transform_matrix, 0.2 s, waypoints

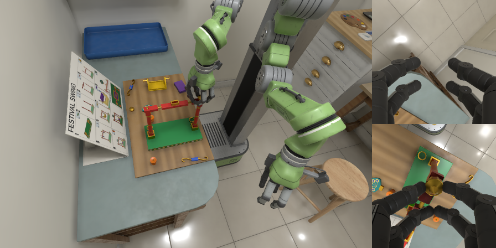R 369 238 263, 1 0 -100, -47 88 0, 18, tips 18 -17 147, 18 18 146, -18 6 143, -18 -8 143. L 280 626 275, 14 31 -94, 63 70 33, 36, tips 18 26 147, 18 -26 146, -18 -26 146, -18 26 146. Base. Camera 579 673 813, -21 -51 -84, -96 27 8
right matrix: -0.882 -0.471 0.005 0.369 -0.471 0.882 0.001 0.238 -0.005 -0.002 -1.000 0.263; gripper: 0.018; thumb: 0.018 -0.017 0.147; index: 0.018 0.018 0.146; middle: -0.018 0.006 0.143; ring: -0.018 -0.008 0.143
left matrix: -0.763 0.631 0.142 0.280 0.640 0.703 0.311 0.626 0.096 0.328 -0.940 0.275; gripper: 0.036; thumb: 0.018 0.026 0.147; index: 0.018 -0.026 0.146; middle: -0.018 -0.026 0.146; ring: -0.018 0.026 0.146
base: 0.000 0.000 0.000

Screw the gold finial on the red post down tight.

right matrix: -1.000 -0.011 0.004 0.370 -0.011 1.000 -0.003 0.230 -0.004 -0.003 -1.000 0.263; gripper: 0.003; thumb: 0.019 -0.008 0.143; index: 0.018 0.005 0.142; middle: -0.018 0.005 0.143; ring: -0.018 -0.006 0.143
left matrix: -0.763 0.631 0.142 0.280 0.639 0.703 0.311 0.626 0.096 0.328 -0.940 0.274; index: 0.018 -0.027 0.146; middle: -0.018 -0.025 0.147; ring: -0.018 0.025 0.147
